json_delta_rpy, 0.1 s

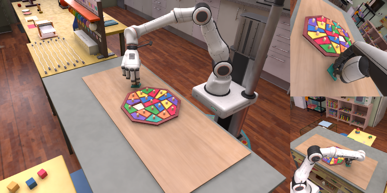R 550 -234 40, 0 0 -100, 55 83 1, 2, tips 22 54 177, 34 77 178, 9 77 178, -14 57 89, -30 56 80. Base. Camera 1097 796 797, -41 -69 -60, -85 52 -1

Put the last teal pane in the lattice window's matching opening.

{"arm": {"position": {"x": 0.8, "y": -0.4, "z": 4.1}, "grip": 0.00, "ring": {"ring_x": 0.0, "ring_y": 0.0, "ring_z": -1.0}}}
